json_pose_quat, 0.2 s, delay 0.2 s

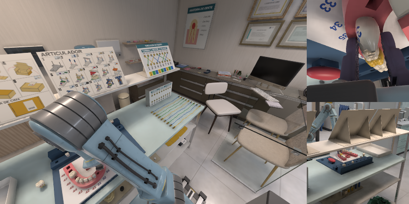R 423 137 67, 31 -3 -95, 43 90 11, 27. Base. Camera 5 124 697, 61 -57 -56, -68 -73 0
{"arm": {"position": [0.423, 0.137, 0.067], "rotation": [0.159, 0.227, 0.961, 0.020], "gripper": 0.027}, "base": [0.000, 0.000, 0.000]}

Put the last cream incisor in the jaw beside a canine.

{"arm": {"position": [0.428, 0.140, 0.092], "rotation": [0.155, 0.240, 0.958, 0.019]}}
